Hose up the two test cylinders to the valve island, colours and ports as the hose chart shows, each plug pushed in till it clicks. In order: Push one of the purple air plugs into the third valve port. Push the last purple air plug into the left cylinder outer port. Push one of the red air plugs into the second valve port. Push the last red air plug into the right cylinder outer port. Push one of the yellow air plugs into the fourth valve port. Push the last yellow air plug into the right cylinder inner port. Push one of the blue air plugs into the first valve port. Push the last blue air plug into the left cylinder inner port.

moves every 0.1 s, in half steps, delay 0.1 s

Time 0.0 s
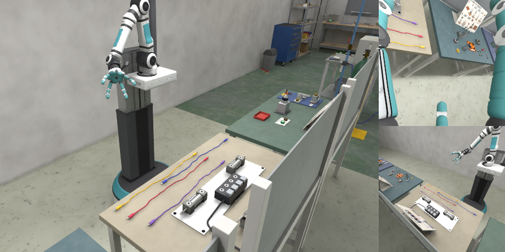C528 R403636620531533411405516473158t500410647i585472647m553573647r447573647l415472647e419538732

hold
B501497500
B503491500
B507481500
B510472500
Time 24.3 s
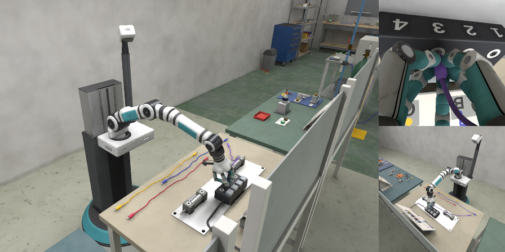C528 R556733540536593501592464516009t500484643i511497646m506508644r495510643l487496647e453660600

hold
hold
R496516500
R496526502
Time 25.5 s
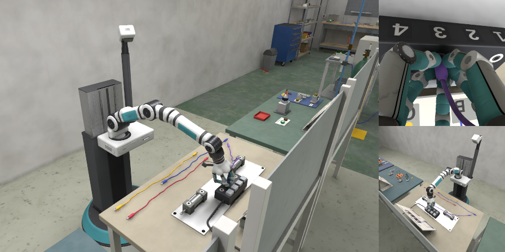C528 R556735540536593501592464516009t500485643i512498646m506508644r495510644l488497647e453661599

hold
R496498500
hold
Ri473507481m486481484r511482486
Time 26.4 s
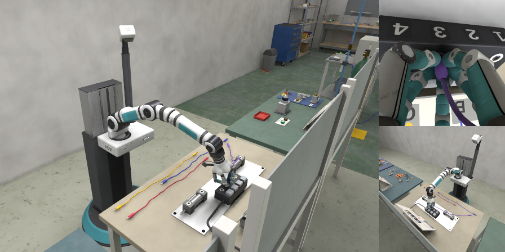C528 R556735540535594501593466516012t500483644i513497645m507510644r493511643l486496646e453661599

R496494502500500500500t500490503i514494501m508511502l487495501
R494492501502500502500t500491503i507498501m504505501l494497501
R488484501t500492503i502500501l499499501
R482474498500500502500
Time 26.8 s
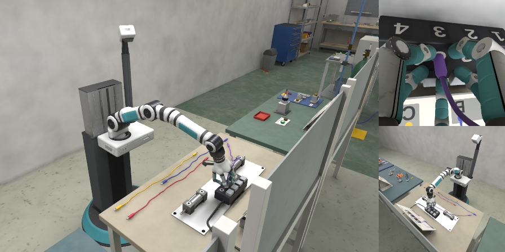C528 R556734540534594502593466516036t500473646i526491646m515521646r485521647l474492646e453661599

R466464496t500499501
R450460496t500503499i499500500
R434460494t500504499
R428466494
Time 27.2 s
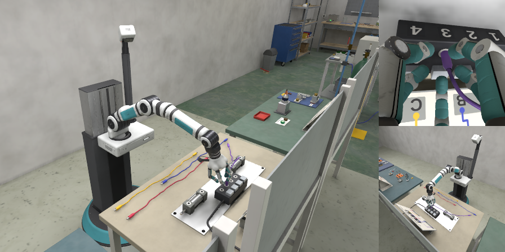C528 R548727539533594501593467516038t500472647i525492647m515521646r484521647l475492647e449654601

R450478494
hold
R498500500
hold
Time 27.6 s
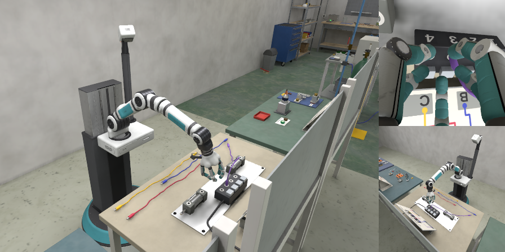C528 R540723538533594502593467516037t500474647i525492647m515521646r484521647l475492647e442646602

R497498506
R501498524502504500500
R509498547506510501500
R516496570510518503500
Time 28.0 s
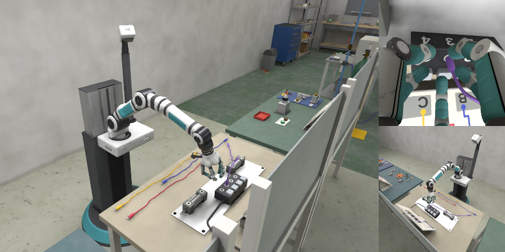C528 R540724541533594502593467513037t500474647i525492647m515521646r484521647l475492647e442645603

R520498587511524505500
R524498603515536506500
R527498618519546506500
R528496624520554504500
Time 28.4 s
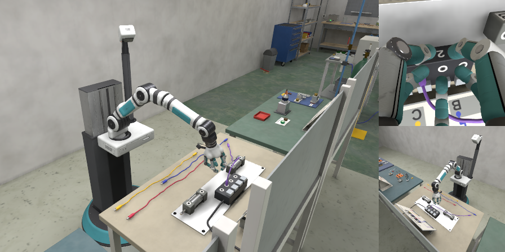C528 R545724561530595504595470489037t500474647i525492647m515521646r484521647l475492647e443640611

R528498624520560504500
R528498624522566505500
R528498624522568503500
R528498624522568501500
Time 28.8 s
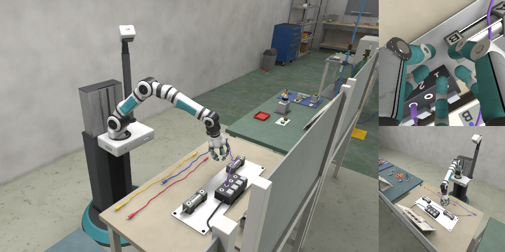C528 R552724588529596505580479445037t500474647i525492647m515521646r484521647l475492647e443635622

R526498624522566501500
R526498624522564501500
R528496624522562499500
R528498624523558497500
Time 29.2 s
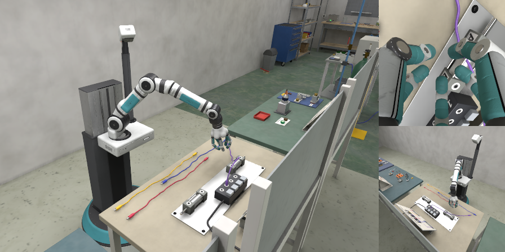C528 R558724615531595505545490411037t500474647i525492647m515521646r484521647l475492647e444633633

R526502624522552499500
R526510622520542498500
R527518618518534500500
R522528601512520501500
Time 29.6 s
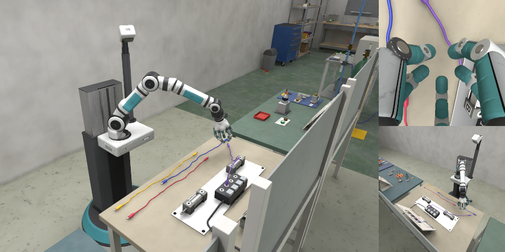C528 R564726642534594507511504401037t500474647i525492647m515521646r484521647l475492647e446633642

R517532580508508501500
R511530558
R508526539
R502514520
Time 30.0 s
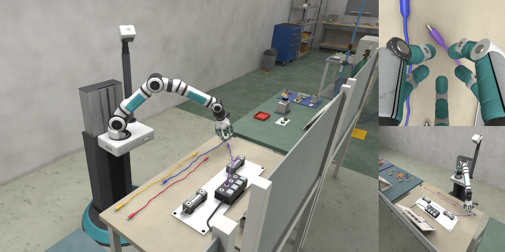C528 R568732658533594510504509400037t500474647i525492647m515521646r484521647l475492647e451638648

hold
hold
hold
hold
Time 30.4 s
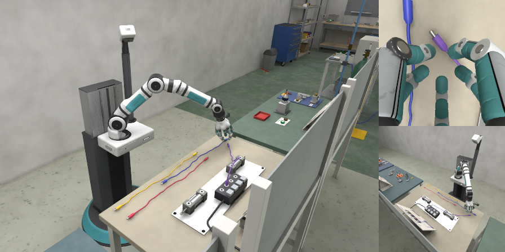C528 R568734659533594510504509400037t500474647i525492647m515521646r484521647l475492647e452638649

hold
R508512501499500512500
R518526504497498526500
R522534505496498532500
R520532504497498530500
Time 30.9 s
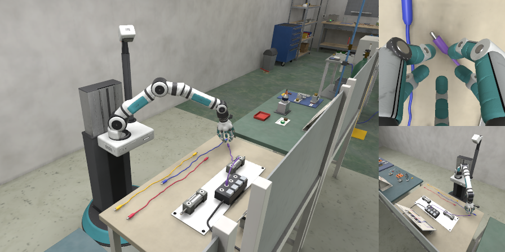C528 R571738660522597509504508400037t500474647i525492647m515521646r484521647l475492647e458645649

R516528504499498528500
R516526504499498526500
R510526501498498518500
R502530500499500508500
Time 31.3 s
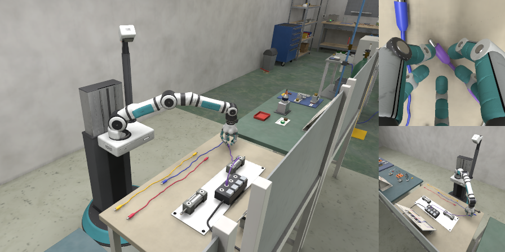C528 R575744661501600507504507400037t500474647i525492647m515521646r484521647l475492647e471665651

R498524500
R496516500
R498508500
R498506500
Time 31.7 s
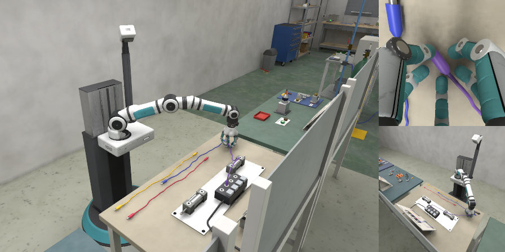C528 R575749661500600507504507400037t500473647i525492647m515521646r484521647l475492647e474671651

R496506498t500501500
hold
hold
hold
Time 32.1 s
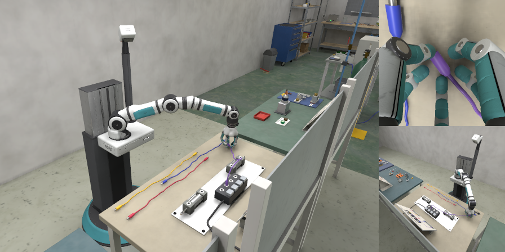C528 R575749661500600508504508400037t500473647i525492647m515521646r484521647l475492647e474672651

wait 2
Rt500501500i497501500m498498500r502497500l503501500
R496504498i495502500m497496500r503496500l505502500
Rr503496500l505502500
R496504498500500500500i495502500m497496500r503496500l505502500
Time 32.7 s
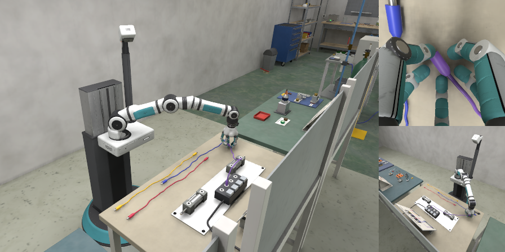C528 R575749661500600508504508400034t500473647i523493647m514520647r486520647l477492647e474672651

Ri495502500m497496500r503496500l505502500
R496504498500500500500i495502500m497496500r503496500l505502500
R496504498502500500500i495502500m497496500r504495500l506502500
R496502498i494501500m500499500r501499500l506502500
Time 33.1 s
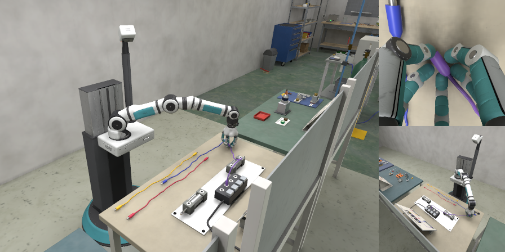C528 R575749661500600509504509400027t500473647i517495647m511516647r489515647l483495647e474672650

R496500498504500500500i494501499l506502499
R496496498508500501500i494502499r500500499l501500499
R496490496508500499500t500508497i490503494m492490494r508489494l511503494
R496484498506500499500t500515493i481506487m486482487r514481486l521506486
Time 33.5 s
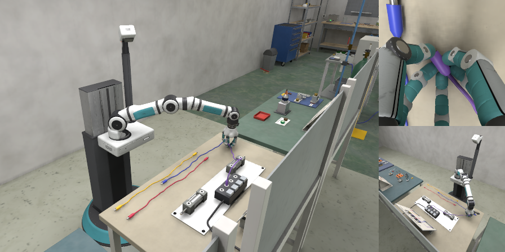C528 R575749661499599513503513401027t500473647i513496648m512515647r489515648l486496648e474672649

R496478500t500520489i474508480m482477481r518476480l528508479
R498476502t500514492i473510479m483480483l528510478
R498472502t500515492i474509481l527510481
R496470500m484481484r517480483
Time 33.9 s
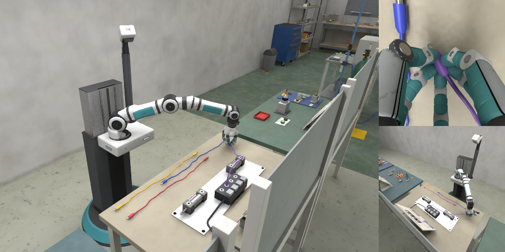C528 R575746661500599515504515401017t500479645i512496646m510510645r490510645l488495647e473671648

R496466500
R496466500l527509480
R496478500
hold
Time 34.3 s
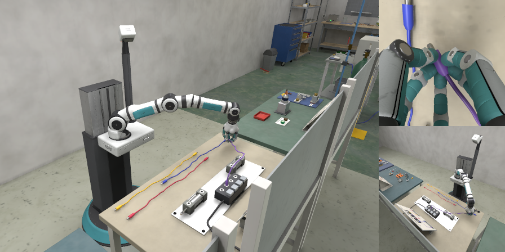C528 R575739661500599515504515401016t500479645i512495647m510510645r490510646l488495647e473669648

hold
hold
R496496500
hold
R497490492498500498500
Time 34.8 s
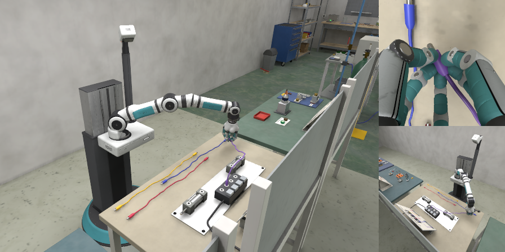C528 R575738661499599515504515401016t500479645i512495647m510510645r490510646l488495647e473669648

R499476478495500495500
R504464466487500494500
R507462459475498491500
R507464457465496488500
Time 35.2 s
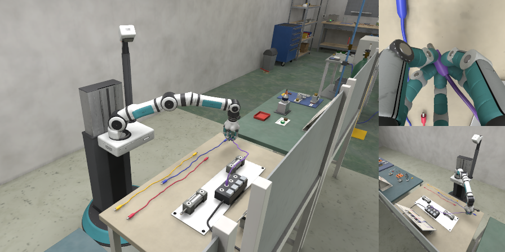C528 R576734655503600508504508400016t500479645i512495647m510510645r490510646l488495647e472667648

R503464454457494487500
R504470452453492487500
R506474450451492488500
R508480451451490490500
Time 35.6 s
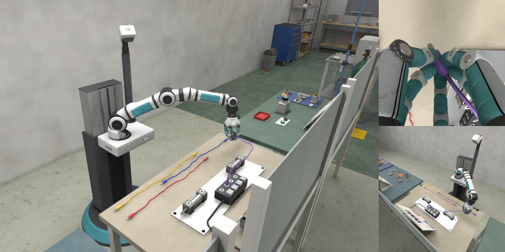C528 R578727644512597478508477403016t500479645i512495647m510510645r490510646l488495647e469660651

R508484453451488490500
R506488448451486492500
R506490446450484494500
R507496440452482494500
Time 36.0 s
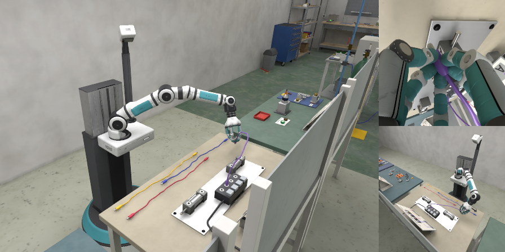C528 R580724632521583448514445418016t500479645i512495647m510510645r490510646l488495647e466657654

R510498435452482496500
R510500429458486497500
R511502427468490498500
R508500432480494500500
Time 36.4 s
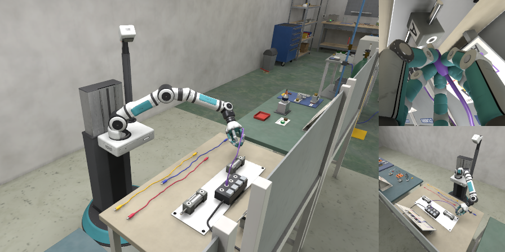C528 R583724618530562428521422441016t500479645i512495647m510510645r490510646l488495647e466657654

R506498448
R504498466
hold
hold
